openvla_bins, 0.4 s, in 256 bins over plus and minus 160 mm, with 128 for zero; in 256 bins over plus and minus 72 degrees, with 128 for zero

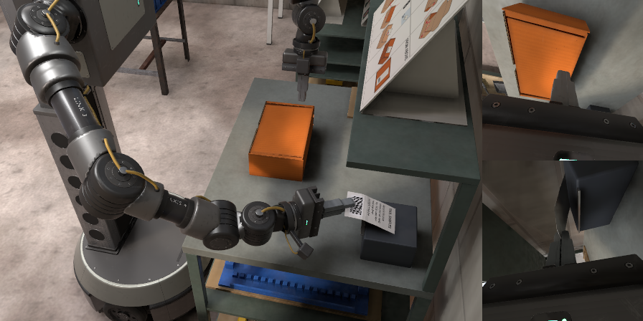R 232 96 1061, 96 -17 23, -2 75 66, 0. L 163 -174 1306, -2 87 48, 97 13 -20, 0. Base. Camera 1725, -4 -74 -67

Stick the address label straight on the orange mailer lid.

95 88 141 128 127 127 0 128 128 128 128 128 128 0 128 128 128
